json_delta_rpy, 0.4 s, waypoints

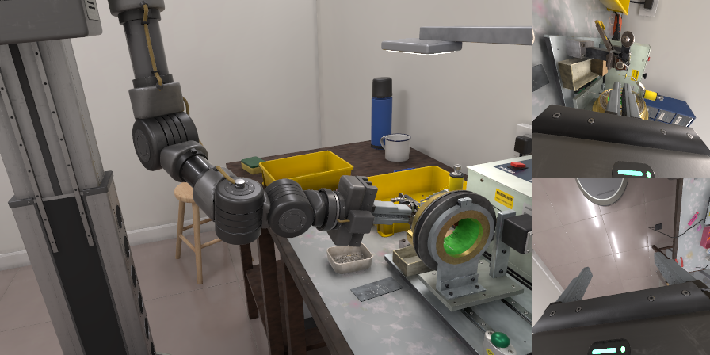R 486 98 553, 0 0 -100, 0 100 0, 110. L 311 643 142, 1 97 -24, 9 24 97, 5. Camera 870 299 478, -91 18 -37, 23 97 -9

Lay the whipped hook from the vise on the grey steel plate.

{"right": {"position": {"x": -1.0, "y": -0.1, "z": 0.4}}, "left": {"position": {"x": 0.4, "y": 34.9, "z": -4.8}, "rotation": {"roll": 7.2, "pitch": 7.7, "yaw": 1.0}, "grip": 0.07}}
